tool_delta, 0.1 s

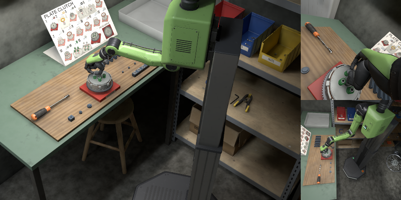R -231 1355 1607, 0 100 0, -93 0 38, 0, tips 18 35 106, 19 56 108, 6 45 63, -10 43 56. Base. Camera 2317, 3 69 73, 100 -4 0

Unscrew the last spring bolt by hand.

R500500500500500500504t500498500i500504500m500500503r500499502 B500500500
